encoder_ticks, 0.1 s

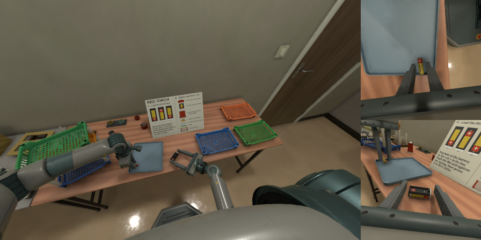R joints -20 -5 6 110 -115 53 -77, 465 -74 38, 68 66 -31, 69 -72 0, 76. L joints 51 41 -84 111 -124 83 -21, 479 191 32, -1 0 -100, -100 3 1, 28. Torso joints 833. Base. Camera 130 -18 776, 64 -17 -75, -25 -97 0
1817,1993,2111,3299,745,2648,1173,76,2634,2510,1093,3306,638,2987,1807,28,833,0,0,2048

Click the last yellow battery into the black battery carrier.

1778,2019,2131,3365,737,2675,1219,76,2626,2508,1090,3295,630,2977,1802,28,833,0,0,2048
